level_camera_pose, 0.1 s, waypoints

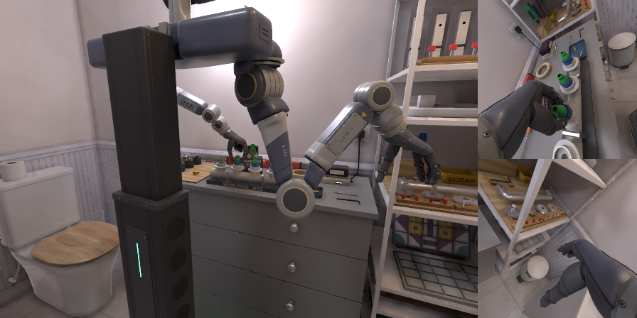R 425 200 603, -1 100 0, 100 1 2, 96, tips 15 -12 123, 21 106 124, 4 106 125, -13 107 122, -28 104 102. L -7 264 1090, 0 100 0, -99 0 -11, 28, tips 15 -24 125, 24 -67 126, 7 -66 125, -10 -43 56, -22 -42 51. Base. Camera 388, 0 24 97, 100 1 0
R606550401499600500600501502096t500500500i500500500m500500500r500500500l500500500 L498566522500600500401500489028t500500500i500500500m500500500r500500500l500500500 B500500500

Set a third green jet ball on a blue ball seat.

L498566523500600500401500487038t500506499i500492499m500492500r500501502l501500500
